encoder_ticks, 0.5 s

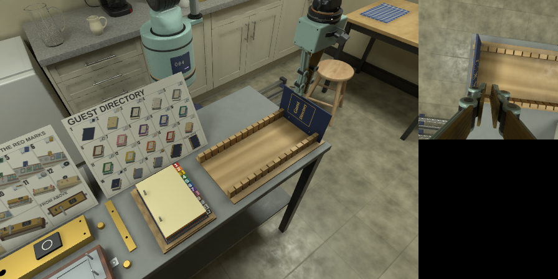R joints -6 41 85 -1 55 7, 891 83 1073, 0 -1 -100, 0 -100 1, 11. Torso joints 155. Base. Camera 1310 -580 1618, -56 36 -74, 57 82 -4
1982,2510,3013,2038,2671,2122,11,155,0,0,2048

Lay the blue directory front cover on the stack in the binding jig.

1954,2538,3024,2048,2630,2144,11,155,0,0,2048
